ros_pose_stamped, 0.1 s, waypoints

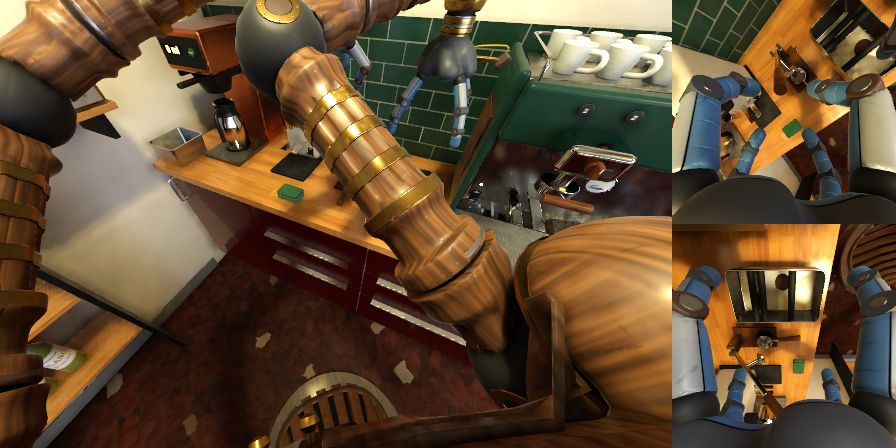R 595 -465 363, 0 0 -100, 0 100 0, 195, tips 0 -110 179, 109 0 179, 0 109 179, -109 0 179. L 714 -249 447, 40 -41 -82, -71 -70 0, 90, tips 0 54 179, 55 0 179, 0 -55 179, -55 0 179. Camera 112 -28 631, 62 -23 -75, -34 -94 0
right_pose: {position: {x: 0.5949, y: -0.4655, z: 0.3634}, orientation: {x: 0.000, y: -1.000, z: 0.000, w: 0.001}}
right_gripper: {position: 0.1954}
right_thumb: {thumb_x: 0.0000, thumb_y: -0.1096, thumb_z: 0.1789}
right_index: {index_x: 0.1094, index_y: 0.0000, index_z: 0.1790}
right_middle: {middle_x: 0.0000, middle_y: 0.1094, middle_z: 0.1790}
right_ring: {ring_x: -0.1094, ring_y: 0.0000, ring_z: 0.1790}
left_pose: {position: {x: 0.7136, y: -0.2489, z: 0.4469}, orientation: {x: 0.879, y: -0.370, z: 0.277, w: 0.116}}
left_gripper: {position: 0.0896}
left_thumb: {thumb_x: 0.0000, thumb_y: 0.0542, thumb_z: 0.1789}
left_index: {index_x: 0.0550, index_y: 0.0000, index_z: 0.1789}
left_middle: {middle_x: -0.0001, middle_y: -0.0549, middle_z: 0.1787}
left_ring: {ring_x: -0.0547, ring_y: -0.0003, ring_z: 0.1793}

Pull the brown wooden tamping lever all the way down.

finished: true
